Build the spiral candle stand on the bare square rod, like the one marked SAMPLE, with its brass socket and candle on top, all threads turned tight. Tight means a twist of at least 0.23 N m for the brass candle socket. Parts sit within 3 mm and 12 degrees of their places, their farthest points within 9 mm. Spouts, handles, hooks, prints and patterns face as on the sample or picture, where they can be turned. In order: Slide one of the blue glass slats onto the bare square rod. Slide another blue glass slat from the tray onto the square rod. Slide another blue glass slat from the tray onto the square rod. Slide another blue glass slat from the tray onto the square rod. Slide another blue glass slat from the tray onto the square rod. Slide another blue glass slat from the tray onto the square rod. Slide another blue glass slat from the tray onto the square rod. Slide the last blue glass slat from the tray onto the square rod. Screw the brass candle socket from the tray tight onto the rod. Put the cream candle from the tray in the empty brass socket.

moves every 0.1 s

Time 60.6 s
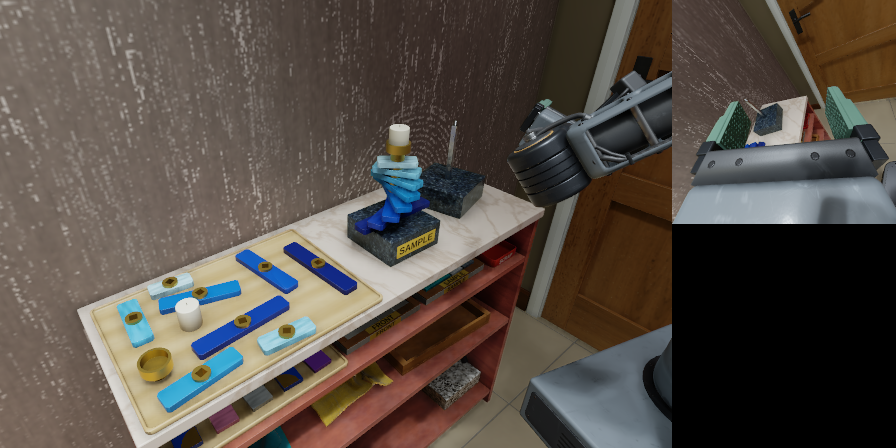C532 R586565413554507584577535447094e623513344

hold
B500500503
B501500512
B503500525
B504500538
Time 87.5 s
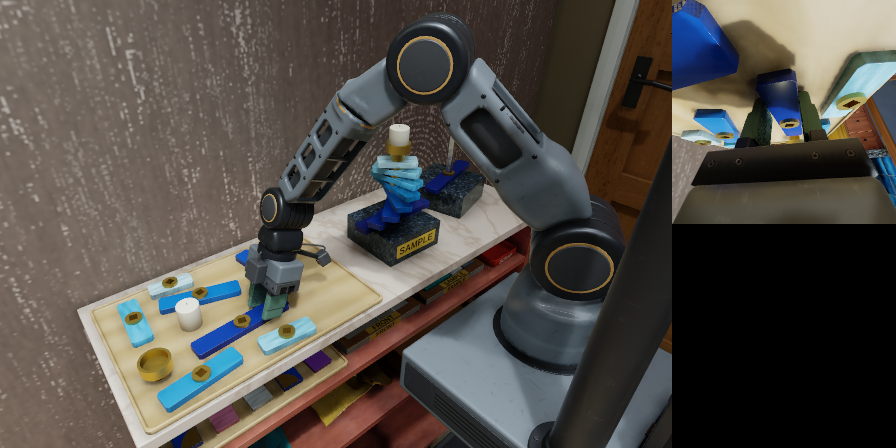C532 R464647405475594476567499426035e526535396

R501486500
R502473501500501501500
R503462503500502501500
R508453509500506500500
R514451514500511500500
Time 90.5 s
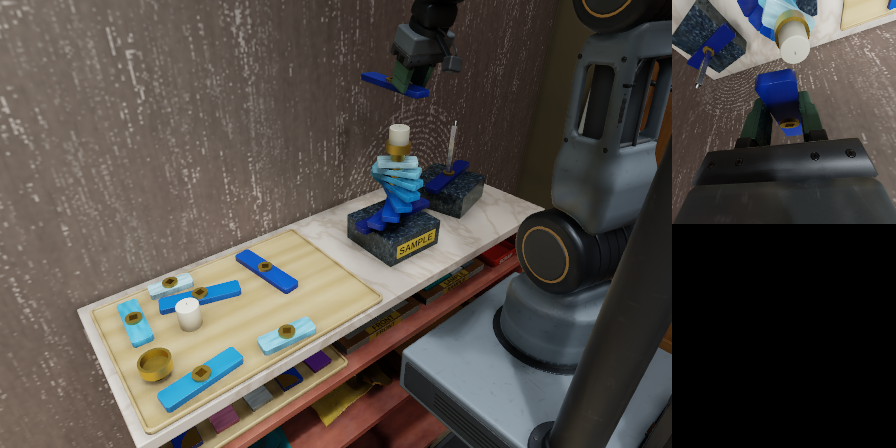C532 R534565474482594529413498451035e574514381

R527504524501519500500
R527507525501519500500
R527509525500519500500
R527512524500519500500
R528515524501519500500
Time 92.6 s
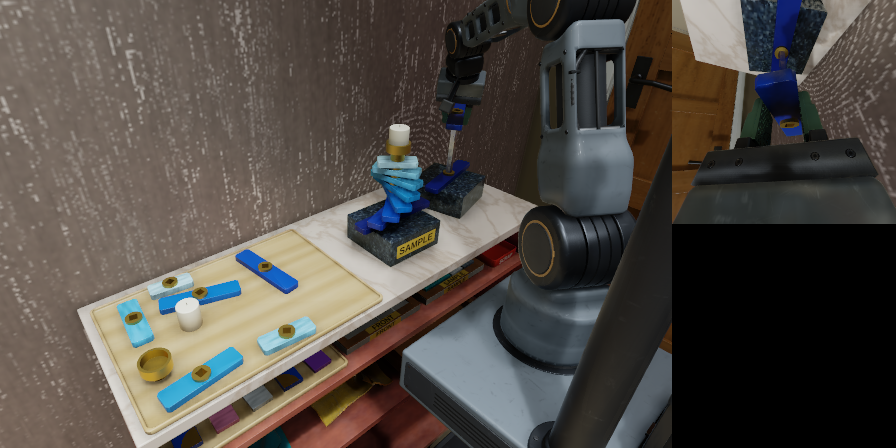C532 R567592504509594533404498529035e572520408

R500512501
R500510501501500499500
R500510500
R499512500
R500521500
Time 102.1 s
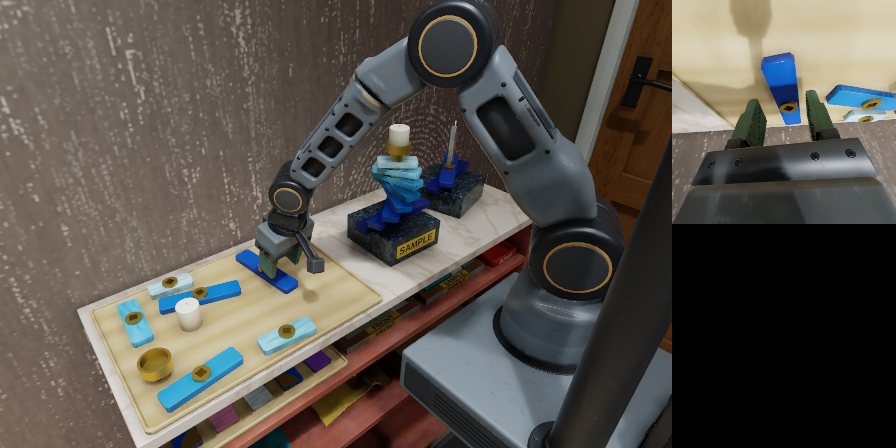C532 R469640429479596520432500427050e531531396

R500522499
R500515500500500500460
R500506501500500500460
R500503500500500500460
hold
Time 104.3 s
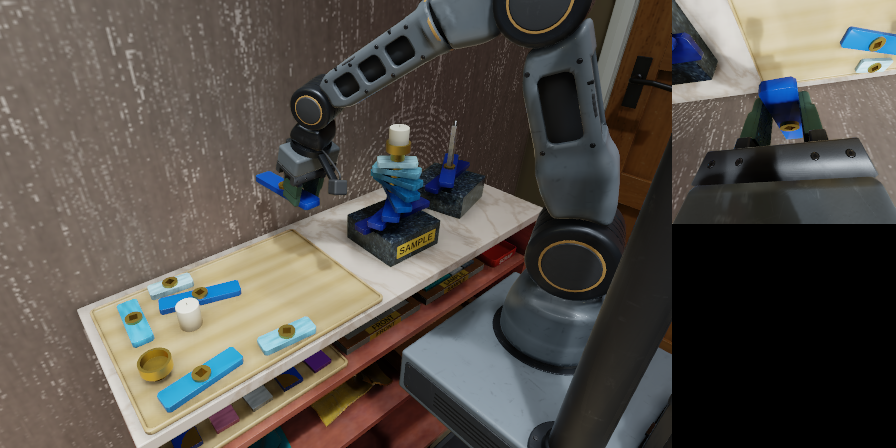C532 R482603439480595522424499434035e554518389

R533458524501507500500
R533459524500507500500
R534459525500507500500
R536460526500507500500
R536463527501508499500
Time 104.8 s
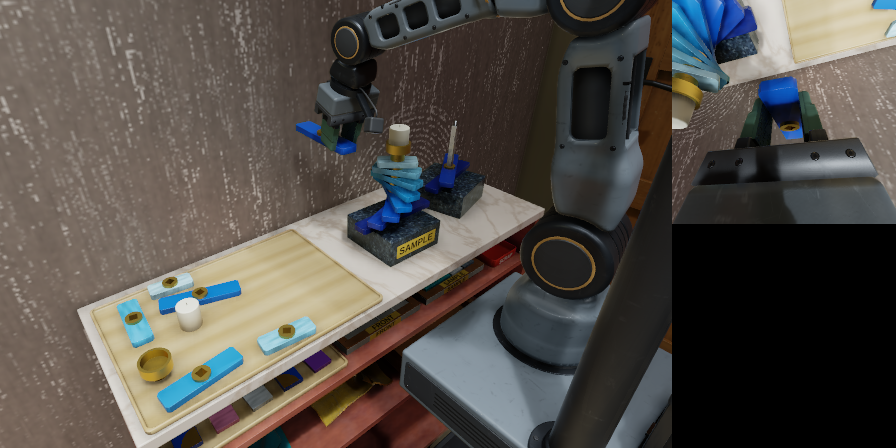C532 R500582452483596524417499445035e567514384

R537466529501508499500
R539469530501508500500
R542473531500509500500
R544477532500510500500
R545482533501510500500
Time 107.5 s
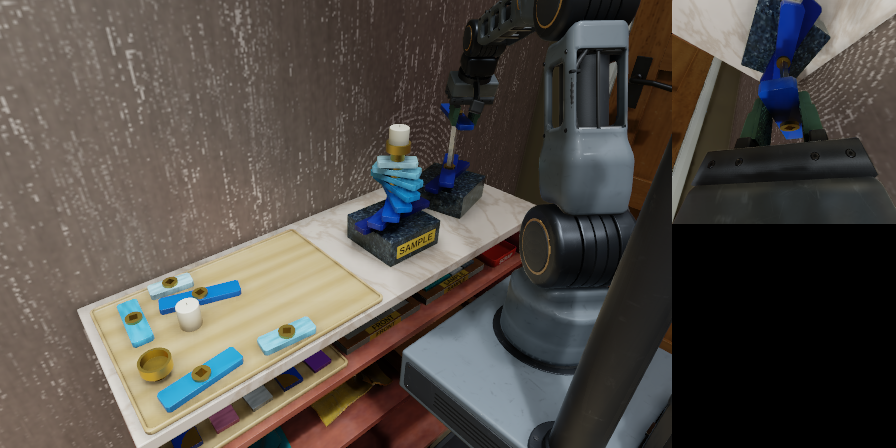C532 R571594504498596529400499495035e575521409

R500509498
R500508499
R500507500
R500506500
hold
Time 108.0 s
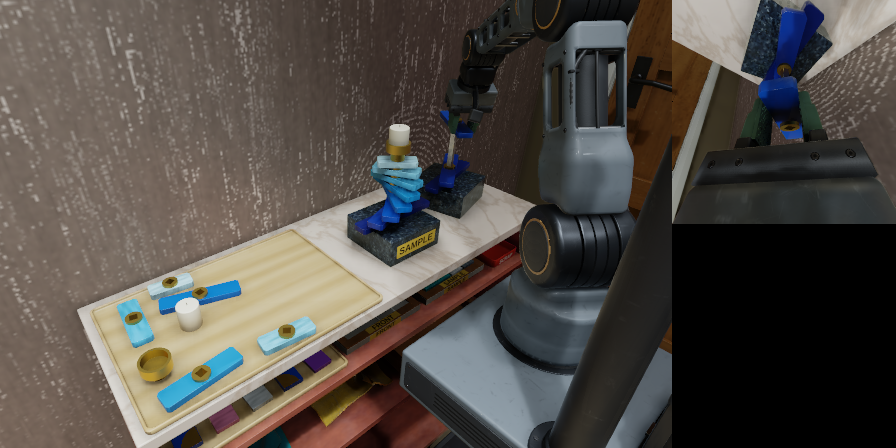C532 R571598504498596529400499495035e575521410

R500501500
hold
hold
R500505500
R500513500
R500524500
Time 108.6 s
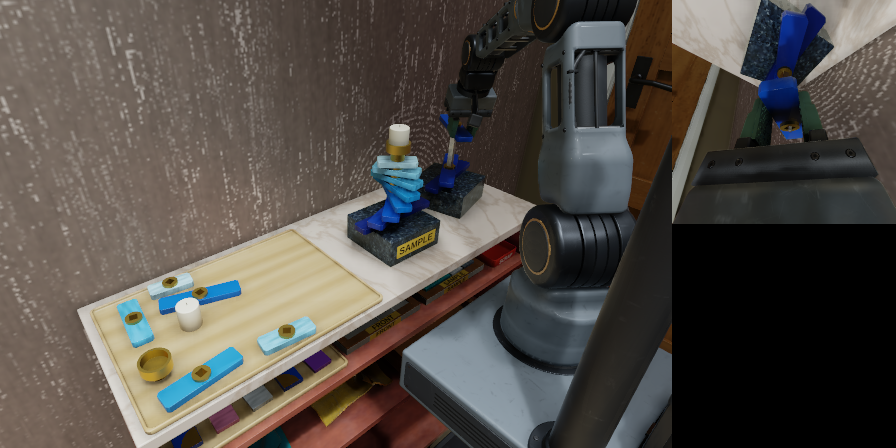C532 R571601504498596529400499495035e575522411

R500530500
R500534500
R500534500
R500531499
R500525499
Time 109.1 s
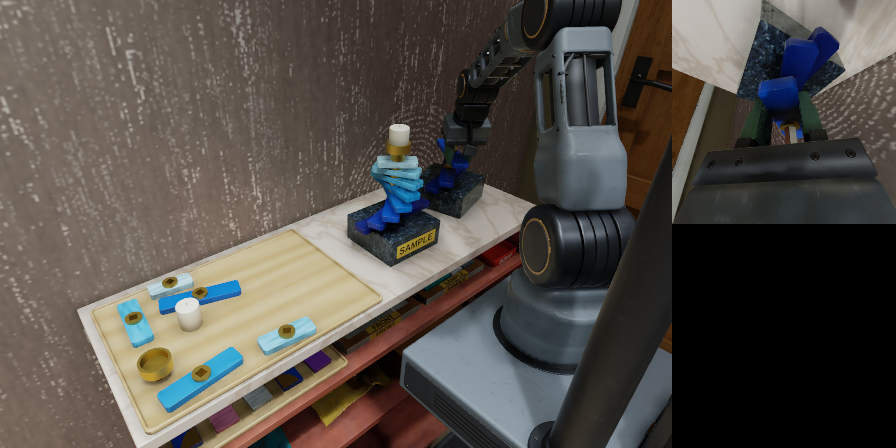C532 R571618504498596529400499495035e574525418

R500517500
R500511500500499500510
R500505500500499500508
hold
R500500500
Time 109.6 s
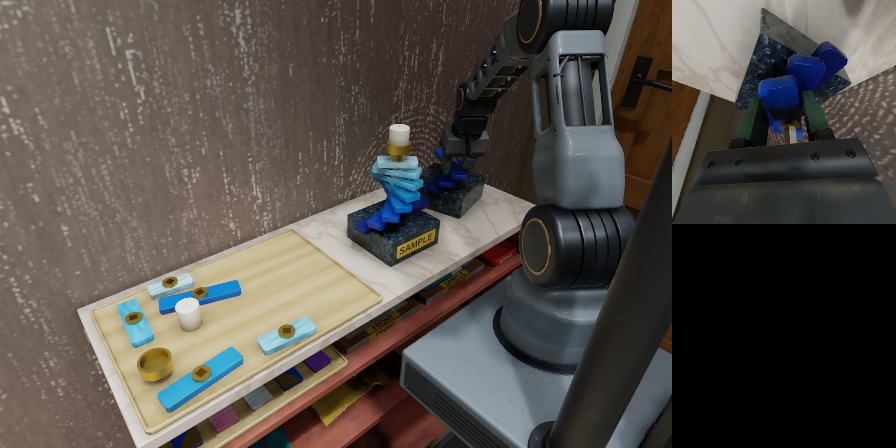C532 R571624504497596529400499494045e574527421

hold
hold
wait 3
R500494499500500500507
R500486498
R499473494500499500500
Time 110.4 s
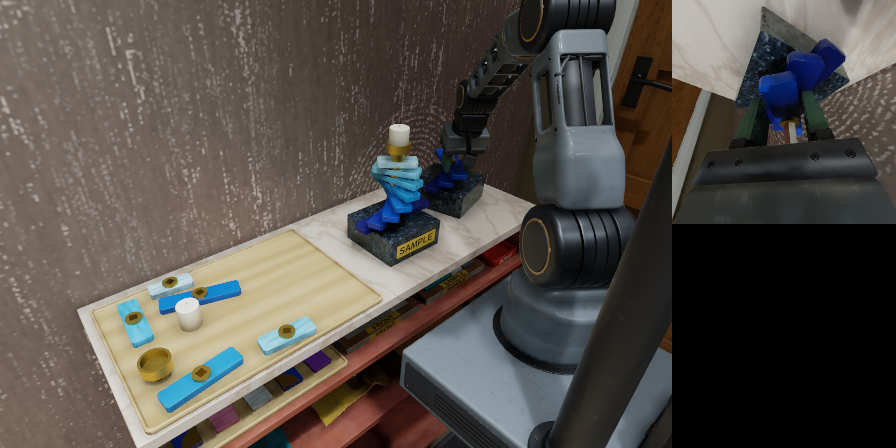C532 R571621503497596529400499494043e574526419

R498464488501497500500
R494460476501493500500
R491461465500490500500
R488463458500487500500
R486466456501486500500
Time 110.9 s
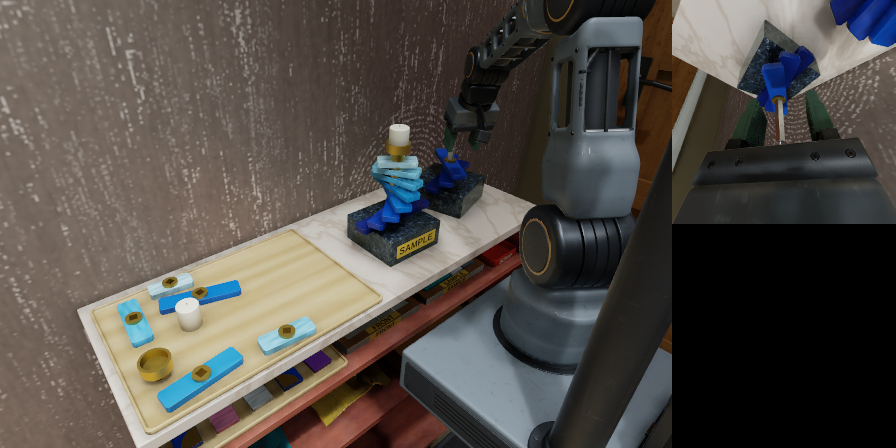C532 R567602489493595530402499480050e575517399

R483468455501485500500
R480469455500485500500
R478472455500484500500
R474474455500482501500
R470478455500481501500
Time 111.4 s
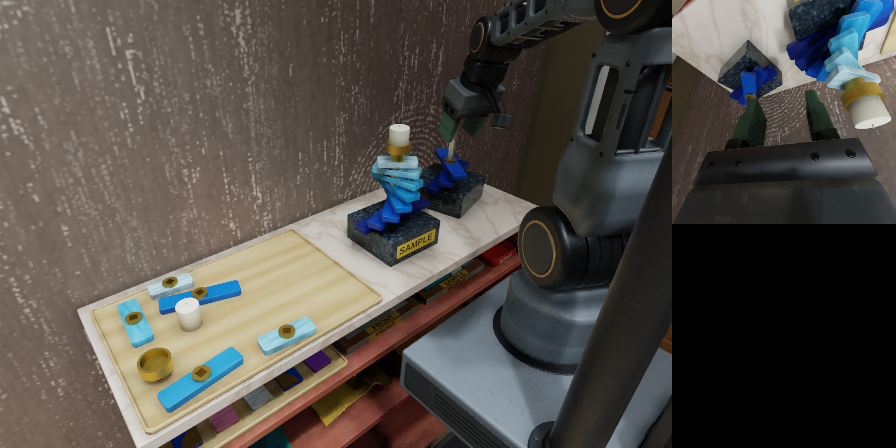C532 R557586466485595529411500454050e577513373

R466482457500481501500
R462488459500480501500
R459493462500480501500
R456499466500480501500
R453504469500480501500
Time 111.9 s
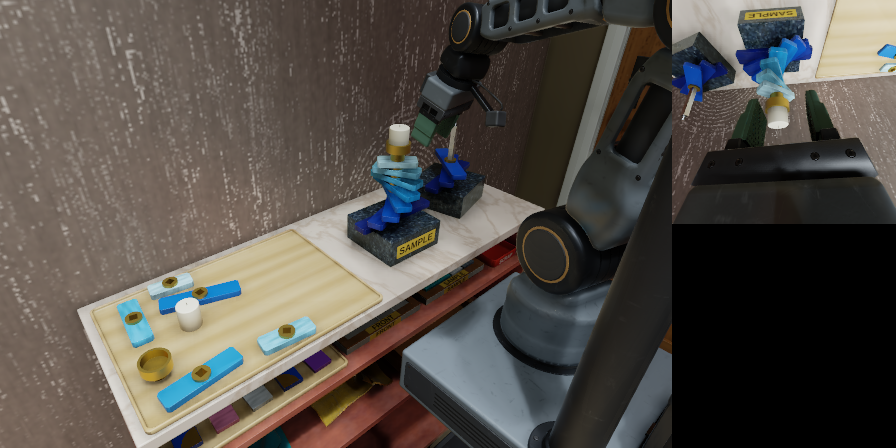C532 R538581445475594523433500426050e584515359

R451510473500480501500
R449514476500480501500
R448519480500481501500
R447522483500482502500
R448525487500482502500
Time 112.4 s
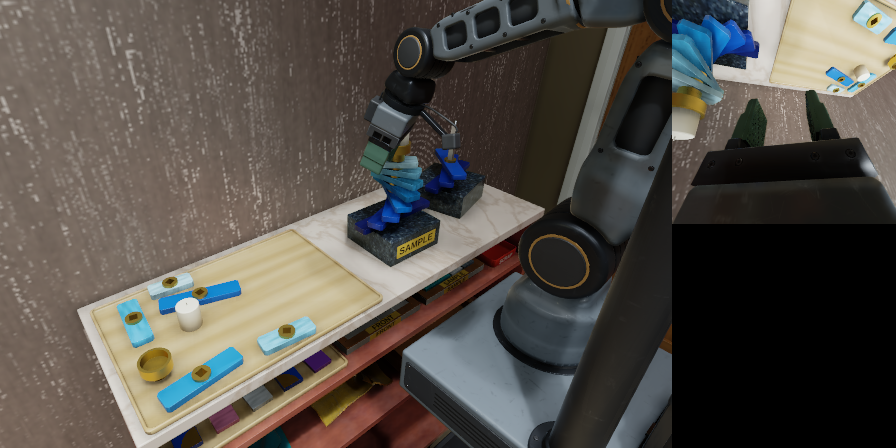C532 R512589433468594513461500408050e583514369

R448527489501483502500
R449530491500484501500
R449530492500484501500
R449531492500484502500
R450531492500484502500
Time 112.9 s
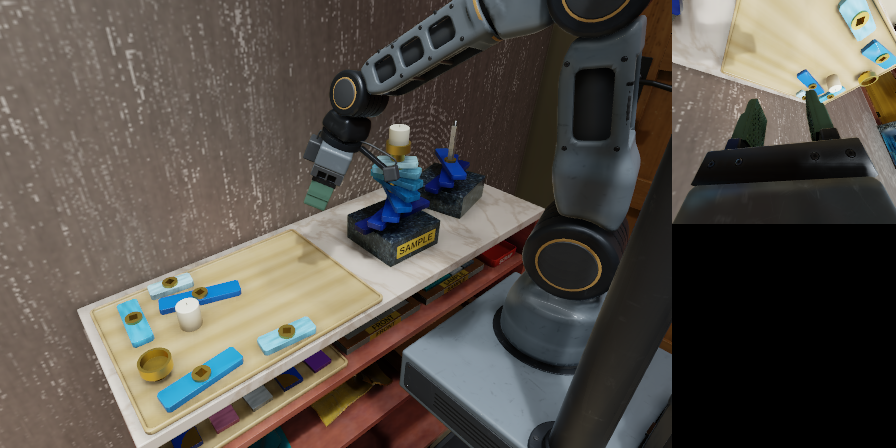C532 R486603428464593503490500400050e564515385

R451530492500484501500
R450530493500484501500
R450531493500485502500
R451531492500485502500
R454530493500485502500
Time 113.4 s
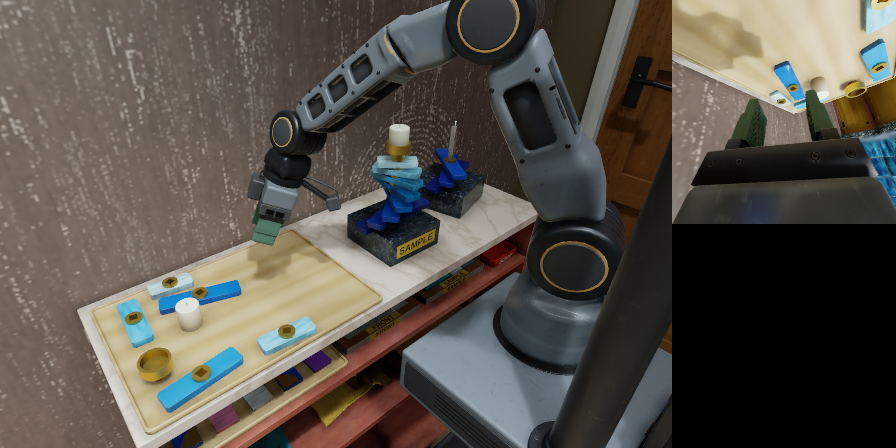C532 R461618424463593493518500402050e541525395

R457530493500486501500
R463530494500488501500
R469528495500491501500
R480523497500494501500
R489517499500497501500
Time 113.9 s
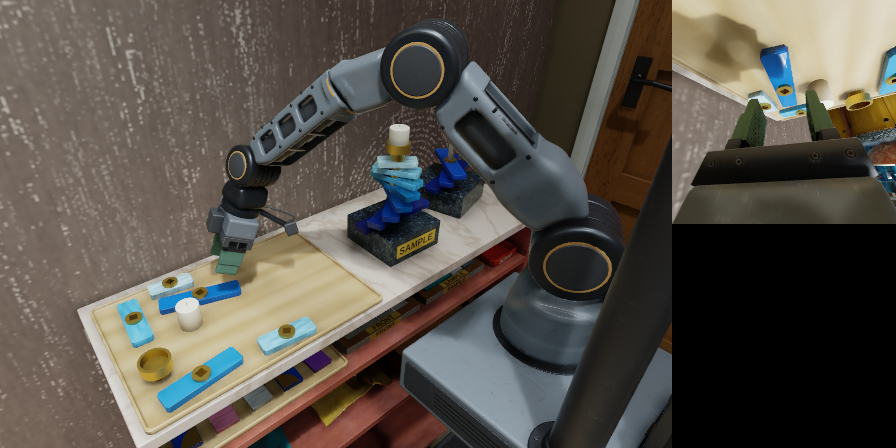C532 R443632420464592485537499407050e524538399

R496509500
R499504500
hold
hold
hold
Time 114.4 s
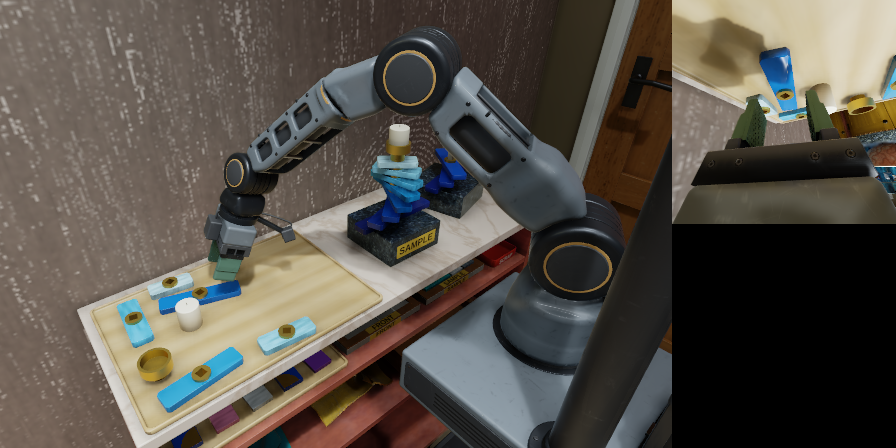C532 R442635420464592485537500407050e523540400

R499506501
R499513502
R499522502501500500500
R499525501
R500522500
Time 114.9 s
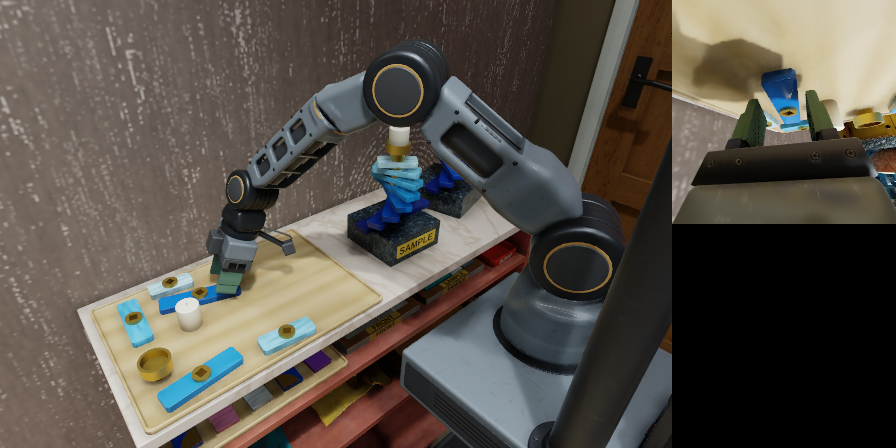C532 R442644421464592486537501407050e520544401

R500514500500500501460
R500507500500500501460
R500503500500500500460
hold
R500500500500500500460
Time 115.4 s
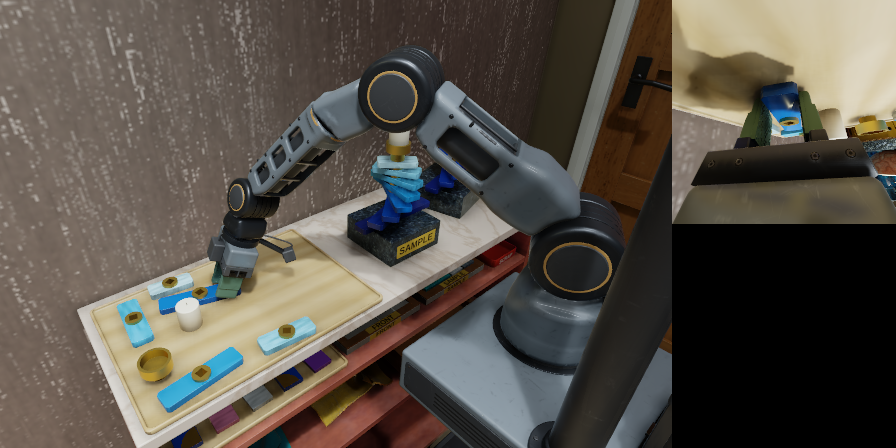C532 R442647421463592486538501407035e518546402

hold
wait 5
R500494500
R501486500
R502472501
R505461503500502500500
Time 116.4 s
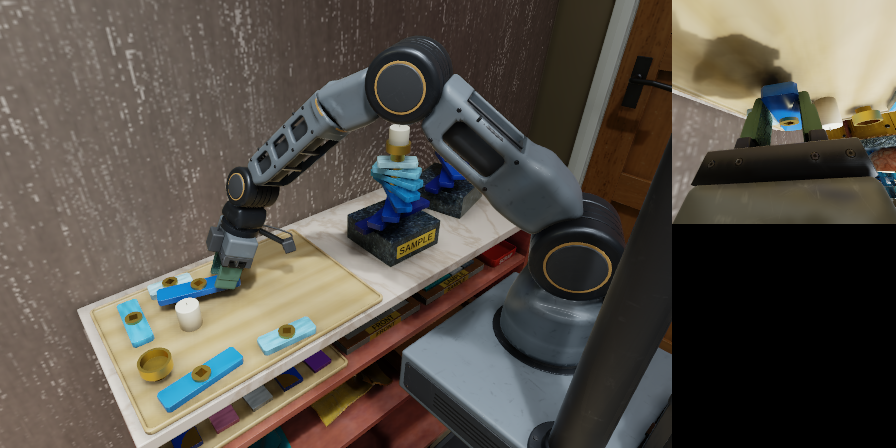C532 R442639421463592486537501407035e520543401

R511453508500504500500
R519451513499506500500
R527454518499509500500
R533459521500511500500
R536463522500512500500
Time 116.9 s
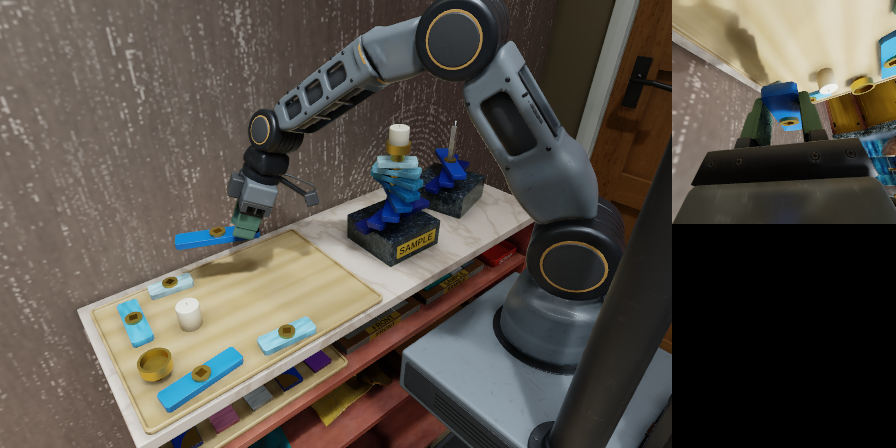C532 R455616429462592492523501403035e535529398

R537463524500513500500
R537463524500513500500
R537463524500512500500
R537463524500512500500
R538463524500513500500
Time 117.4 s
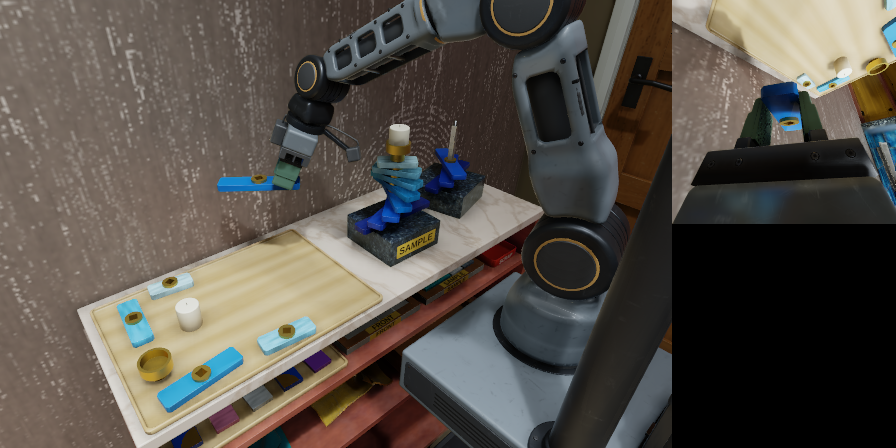C532 R474597442461592500500501400035e553519394

R537464524500513500500
R537464524500512500500
R539465525500513500500
R540466525500513500500
R540468526500514501500
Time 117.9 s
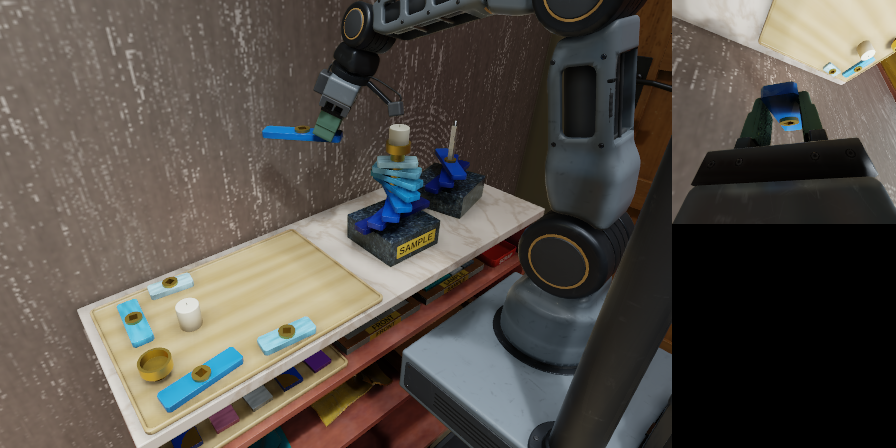C532 R494579455462592509477500403035e566515388

R542471527500514500500
R544474528500514500500
R545477528500515500500
R546481529500516500500
R548485530500516500500
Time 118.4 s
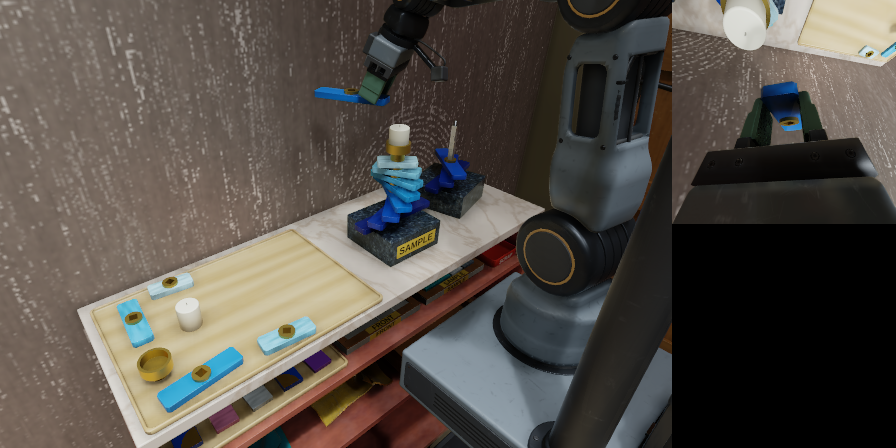C532 R517567469466592519452500412035e572514385

R548491531500516500500
R549496532500516500500
R549502532501516500500
R549507532501516500500
R549513530500516500500
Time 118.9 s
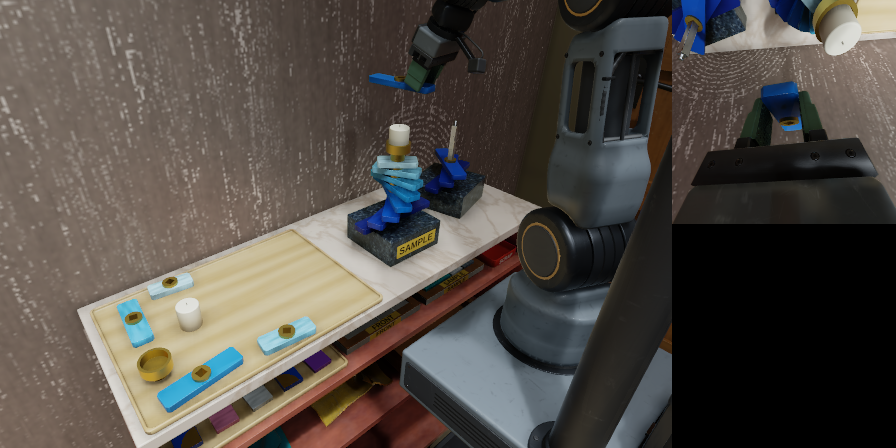C532 R542567485472592528429500430035e574514389

R548518530500516500500
R546522529501516500500
R544526528501515500500
R542529526500514500500
R538531524500513500500
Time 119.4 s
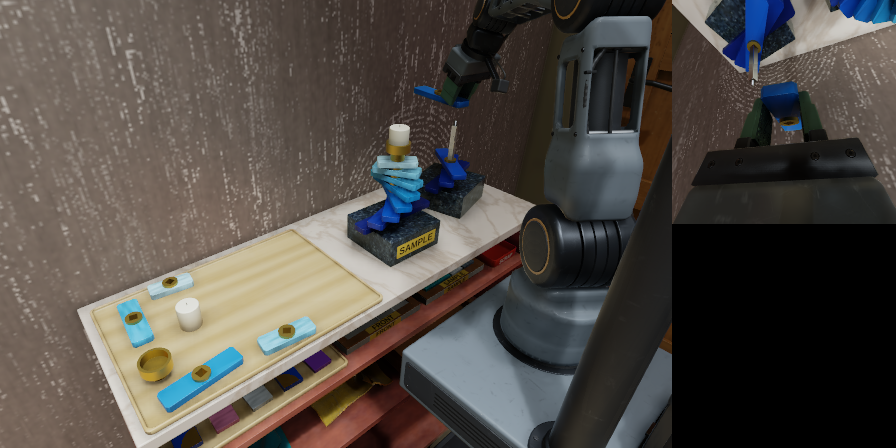C532 R565580499481592534413500451035e576517399

R533531520501511500500
R526530516501508500500
R517524511500505500500
R508516506500503500500
R503507502
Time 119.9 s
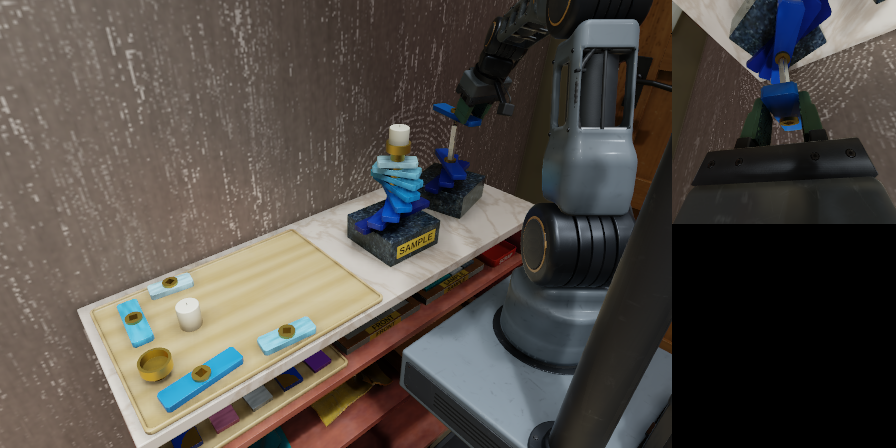C532 R574592506484592536408500461035e578520408

hold
R500500500
R499500500501500500500
hold
hold
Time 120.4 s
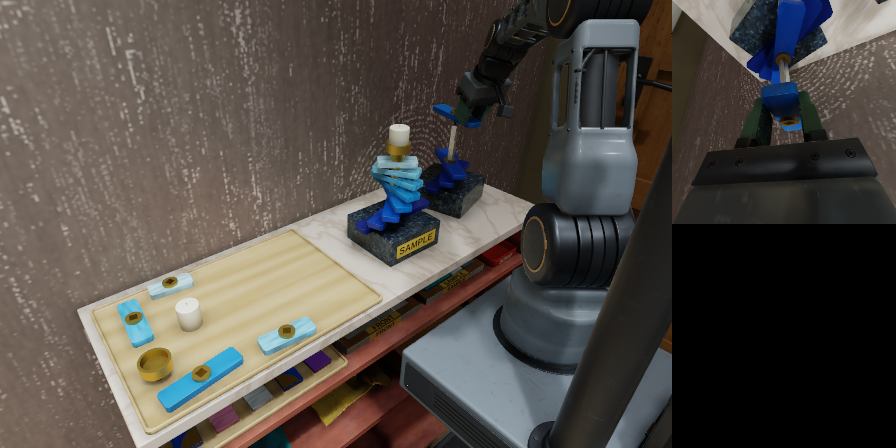C532 R574592505485592536408500461035e578520408

hold
R500504499
R501509498
R501511498
R500509499
R500509500
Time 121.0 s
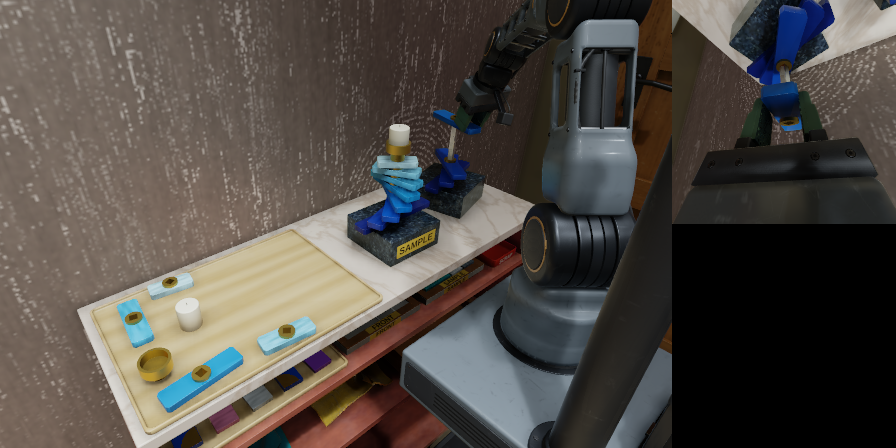C532 R574596505485592536408500461035e578520408

R500511500
R500518500
R500525500
R500531500
R500531500
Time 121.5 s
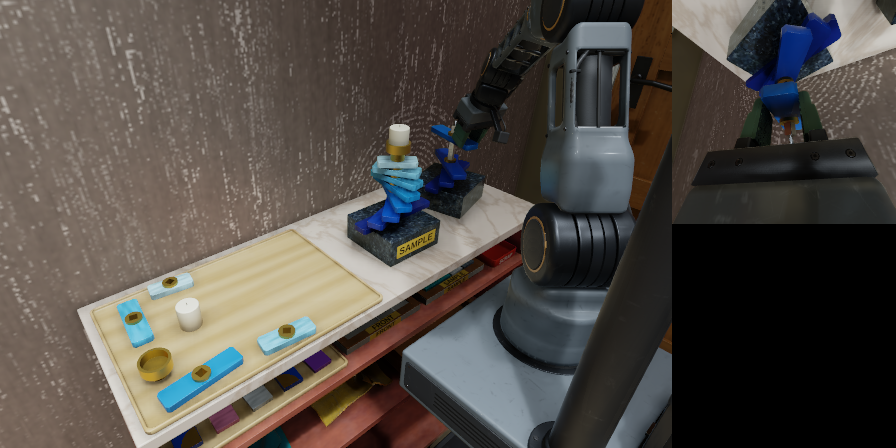C532 R574607505484592536408500461035e578522412

R500528500
R499522500
R500515500
R500509499500500500510
R500505500500500500508
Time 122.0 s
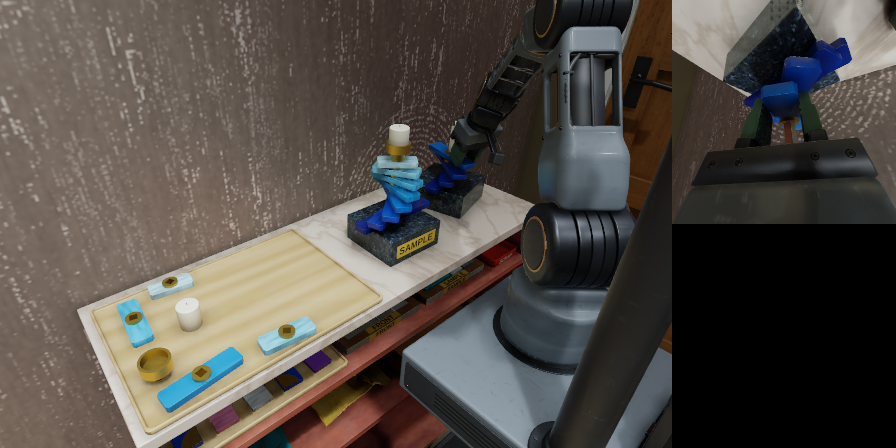C532 R574618505485592536408500461035e578525417

R500502500
hold
hold
hold
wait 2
R500494500500500500507
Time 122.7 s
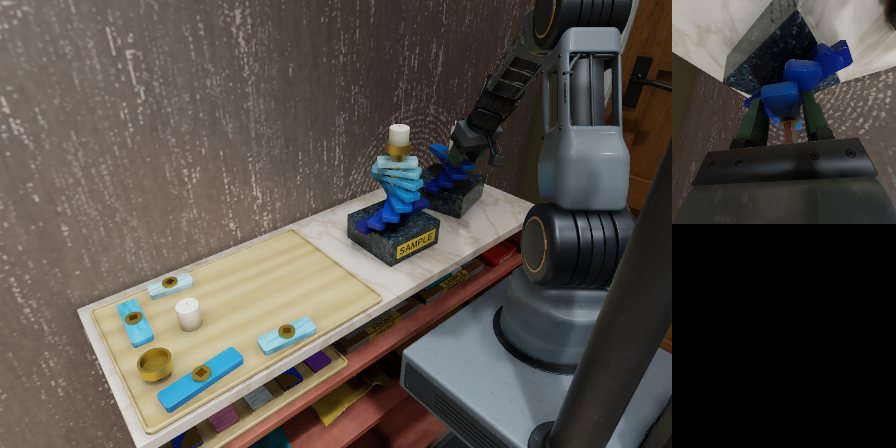C532 R574619505484592536408500461043e578525418

R499486499500500500508
R498474494500499500500
R495466487500496500500
R490466473500492500500
R485471460499488500500
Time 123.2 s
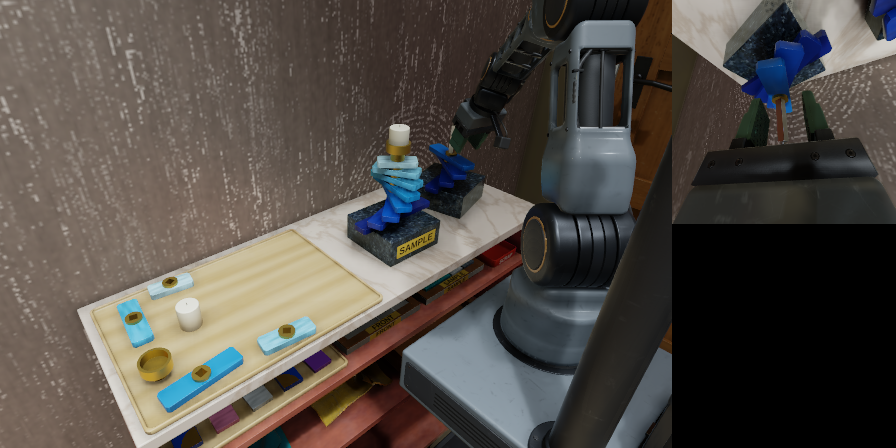C532 R572606499482592536410500456043e578520407

R481477452499486500500
R479480450499485500500
R477483449499484500500
R475485449500483500500
R473487449500483500500
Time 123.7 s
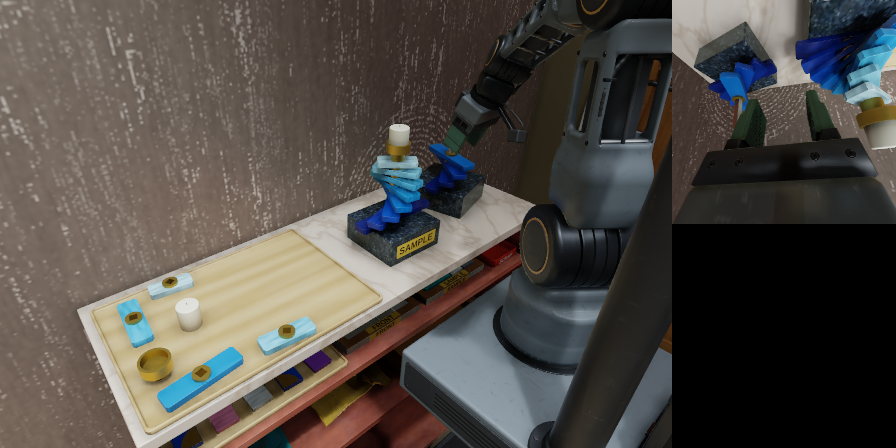C532 R561596473474592529426500433051e576514383

R471490450499483500500
R468492451499482500500
R467495452499482500500
R465498453499482500500
R463500454499481499500
